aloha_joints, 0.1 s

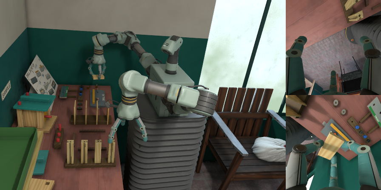R joints 139 67 -125 115 148 -113 162, 388 -374 215, 0 0 -100, 15 -99 0, 50, tips 0 -36 147, 26 17 146, -26 17 146. L joints -5 118 22 112 -96 115 -98, 339 419 289, 0 0 -100, 0 -100 0, 142, tips 0 82 147, 71 -41 147, -71 -41 147. Torso joints 309. Base. Camera 551 1357 946, -24 -86 -44, -97 22 10
[-0.085, 2.061, 0.389, 1.951, -1.673, 2.000, -1.716, 1.00, 0.000, 0.082, 0.147, 0.071, -0.041, 0.147, -0.071, -0.041, 0.147, 2.427, 1.164, -2.182, 2.004, 2.578, -1.975, 2.820, 0.35, 0.000, -0.036, 0.147, 0.026, 0.017, 0.146, -0.026, 0.017, 0.146, 0.309, 0.000, 0.000, 0.000]

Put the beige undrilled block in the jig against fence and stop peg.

[-0.084, 2.059, 0.388, 1.951, -1.674, 2.000, -1.716, 1.00, 0.000, 0.082, 0.147, 0.071, -0.041, 0.147, -0.071, -0.041, 0.147, 2.427, 1.162, -2.182, 2.004, 2.579, -1.975, 2.821, 0.24, 0.000, -0.031, 0.146, 0.023, 0.014, 0.145, -0.023, 0.014, 0.145, 0.309, -0.001, -0.001, -0.038]
